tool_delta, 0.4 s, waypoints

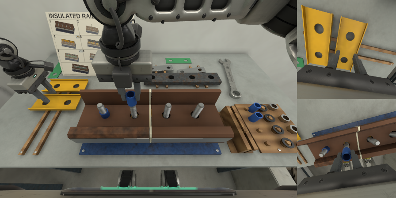R -49 243 197, 0 100 0, 100 0 0, 27. L -424 376 306, -1 100 0, 0 0 -100, 40. Base. Head 0 53. Camera 444, 0 80 61, 100 0 0

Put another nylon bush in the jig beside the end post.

R500500535500500500473 L500500500 B500500500
